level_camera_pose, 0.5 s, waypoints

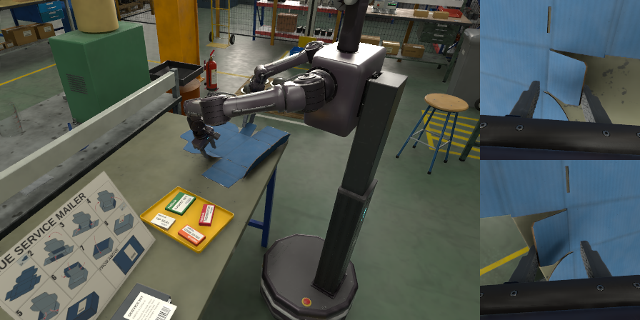R 63 837 1520, -22 92 -31, -54 -38 -75, 56. L -121 839 1259, 23 92 31, -53 39 -76, 55. Base. Camera 1742, 2 58 82, 100 -3 0
R516709630478592469446462425056 L470710565523592531447539424055 B500500500

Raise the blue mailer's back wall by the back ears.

R514704627479583449452445432038 L471705568541583537452555432038
